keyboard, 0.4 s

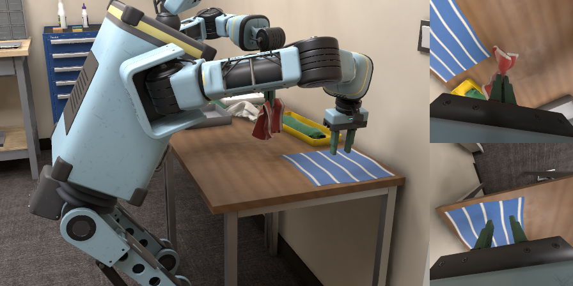R 351 499 1327, -5 99 13, -95 0 -30, 35. L 173 428 1574, 0 100 -1, -89 1 46, 3. Base. Camera 1381, 0 34 94, 100 1 0

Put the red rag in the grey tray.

L> a18 f1 w16 q15 x2
